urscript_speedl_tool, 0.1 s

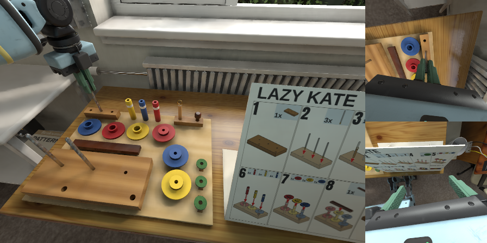R 409 67 99, 0 100 0, 100 0 5, 110. L -292 279 413, 0 100 0, 45 0 89, 7. Base. Head -3 46. Camera 409, 0 72 69, 100 0 0

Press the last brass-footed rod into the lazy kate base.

speedl(in_tool([0.000, 0.000, 0.000, 0.00, 0.00, 0.00]), a=5) # right
rq_move(0) # right
speedl(in_tool([0.001, -0.001, -0.072, 0.00, 0.00, 0.00]), a=5) # left
rq_move(255) # left
set_base([0.000, 0.000, 0.00])
set_head([0.00, 0.00])
